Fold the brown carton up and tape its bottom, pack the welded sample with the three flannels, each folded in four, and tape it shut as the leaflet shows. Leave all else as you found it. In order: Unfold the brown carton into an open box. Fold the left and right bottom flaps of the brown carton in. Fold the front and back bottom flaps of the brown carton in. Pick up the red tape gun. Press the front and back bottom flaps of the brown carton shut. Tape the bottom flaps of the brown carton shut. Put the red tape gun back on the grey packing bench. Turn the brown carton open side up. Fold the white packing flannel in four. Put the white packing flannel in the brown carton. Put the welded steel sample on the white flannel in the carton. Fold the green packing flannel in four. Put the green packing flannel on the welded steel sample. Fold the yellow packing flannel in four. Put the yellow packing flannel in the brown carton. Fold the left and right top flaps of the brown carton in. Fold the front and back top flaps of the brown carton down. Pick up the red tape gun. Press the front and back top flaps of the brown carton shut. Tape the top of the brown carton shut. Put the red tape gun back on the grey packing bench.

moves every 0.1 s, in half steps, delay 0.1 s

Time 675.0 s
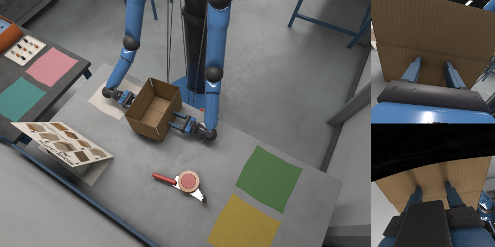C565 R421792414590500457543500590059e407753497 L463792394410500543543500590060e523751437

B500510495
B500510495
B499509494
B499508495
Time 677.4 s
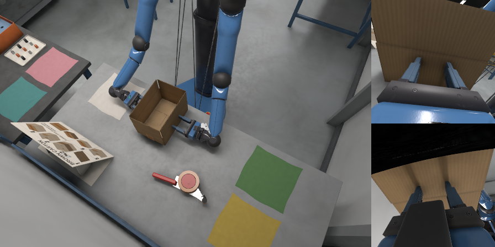C565 R429792411587500451549500587059e421753495 L470792388413500549549500587060e532751428

R503500499 L498500503
R495498504 L506498499
R488494509501502506500 L514494492498500496500
R482488510504502512497 L519488488492500490497
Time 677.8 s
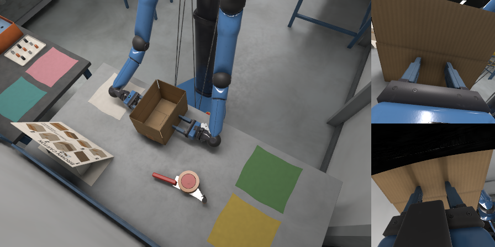C565 R429792412587500451549500587059e421753495 L470792388413500549549500587060e532752428

R485486509509502520500 L514486492487498483500
R490482505512504526500 L508484495484496476496
R493482503513506529500 L507482497481496474500
R494484501513504529497 L505482496481496474500
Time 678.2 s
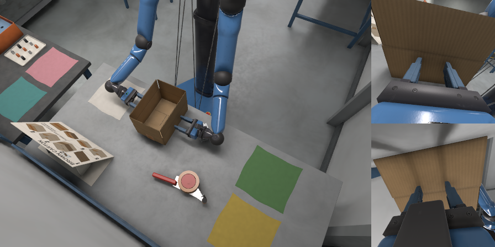C565 R426790413586513450550501586059e425756502 L473790386413513548548501588056e534755434

R490486501513504529500 L501486494481496474500
R487488499513506529500 L498488492481496474496
R487492499514506527500 L496492491481496474500
R485492498513504529496 L495492490480496476500
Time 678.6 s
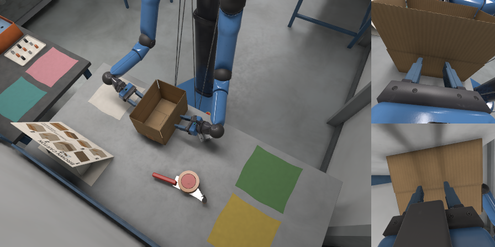C565 R424786413578537449553505584053e428759506 L474786385417537541546505589052e534758440

R483492497514504530500 L495492490481496474500
R483490497514504530500 L497492489483496475496
R484490499513504529500 L496492488483496475500
R482492498513504529497 L496492488481496474500
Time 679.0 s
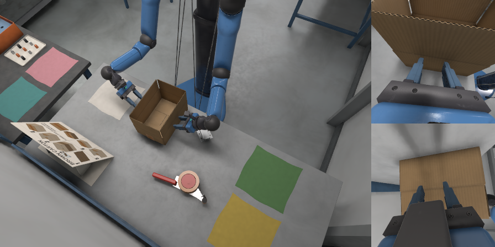C565 R420784413563561452555508583049e429759505 L473784383427561530545510589048e532758442

R482492498513504529500 L497490489481498474500
R482490498513504529500 L497490489481496474496
R484490499514504530500 L497490489481496474500
R483488501514506530496 L497490489481496474500
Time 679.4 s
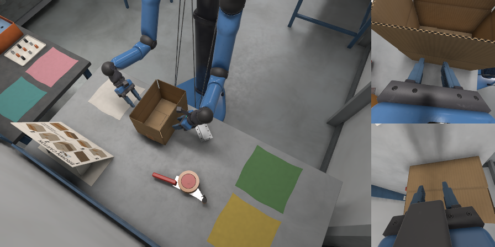C565 R416782412546578457555513582046e430758503 L472782380440578518544514589044e530758443

R483488501513504529500 L497488489481496474500
R482490498513504529500 L497488489481498474497
R482490498512504526500 L497490489481498477500
R486490500510504522500 L499490490486496482500
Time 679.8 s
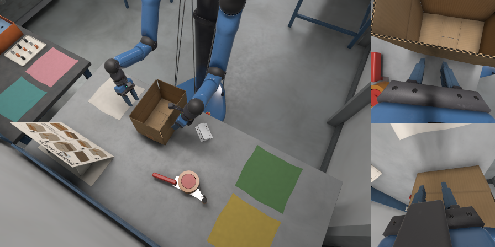C565 R412780412525590464555517582042e431757499 L471780377457590504545518587041e526758443

R490492501507502519500 L500492493491498485500
R493494500506502513497 L500494496493498489500
hold
L500500500498500499500
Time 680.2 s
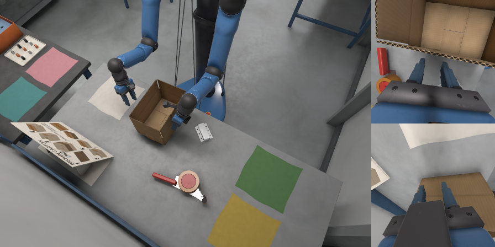C565 R409778412512594469554520582042e432756496 L471778376468595496546520587041e523757442

hold
hold
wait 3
L500498500
R500492500e500492500 L500490500e500492500
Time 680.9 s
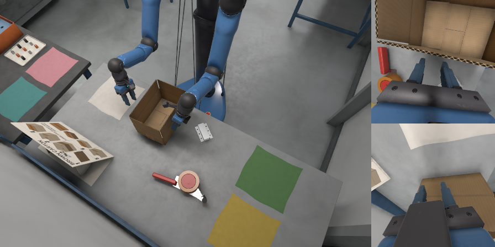C565 R409778412510595470554520582039e432756496 L471778375469595494546520587041e523757443

R500478500e500478500 L500478500e500478500
R500462500e500464500 L500464500e500464500
R500452500e499458497 L501452503e498458499
R501448503e498458496 L501448503e498458496
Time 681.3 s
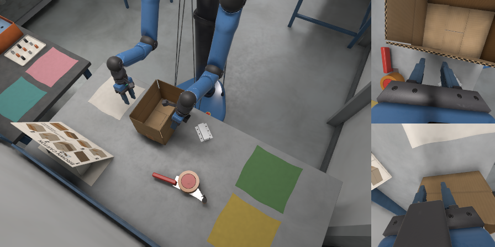C565 R409773412510595470554520582039e432752496 L471773375469595494546520587041e523752442

R501454503e499460497 L500454500e499460497
R500460500e500460500 L500460500e500460500
R500462500e500460500 L500460500e500460500
R500460500e500460500 L500460500e500460500
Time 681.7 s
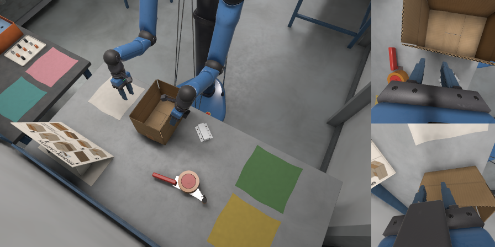C565 R409764413510595470554520582039e432742496 L471764375469595494546520587041e523743442

R500460500e500460500 L500462500e500460500
R500460500e500460500 L502462501e500460500
R500464500e502462501 L502464501e501462503
R500474500e504464505 L500472500e502464504
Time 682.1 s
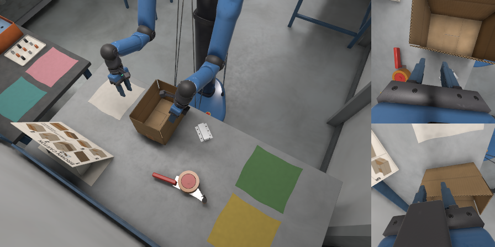C565 R409754412510595470554520582039e432733496 L471754375469595494546520587041e523734442

Re502480504 Le502478504
hold
hold
R500496500
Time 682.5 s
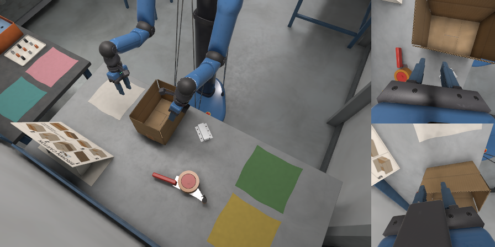C565 R409751413510595470554520582039e432729496 L471751375469595494546520587041e523729443

hold
hold
B501495500
B504485500
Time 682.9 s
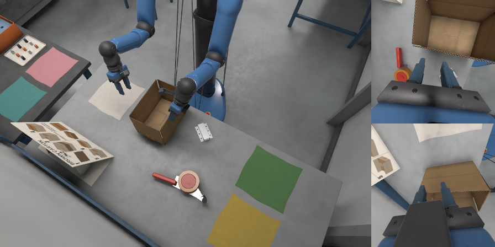C565 R409751412510595470554520582039e432729496 L471751375469595494546520587041e523730442

L496498502 B507473501
B510463501
B513454501
B515447501
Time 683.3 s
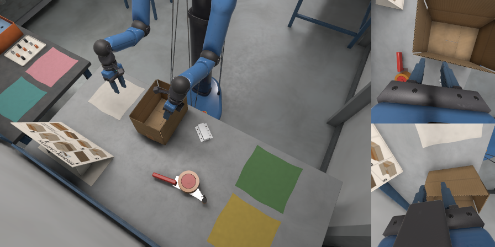C565 R402750414510595470554520582039e422729499 L465751377468595494546520587041e513730446

R494500501500500500500 B516442501
R500500500 B516439501
B516439501
B516441501
